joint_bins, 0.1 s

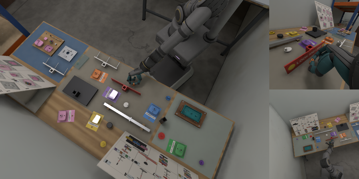R joints -65 34 -53 129 10 -14 80, 522 78 825, 46 39 -80, 64 -77 0, 0, tips 15 29 90, 16 46 92, 6 37 56. Torso joints 470. Base. Camera 704 330 1640, -19 -26 -95, -76 65 -2

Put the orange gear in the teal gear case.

114 118 114 129 126 136 120 0 128 128 128 128 128 128 128 128 128 128 128 128 128
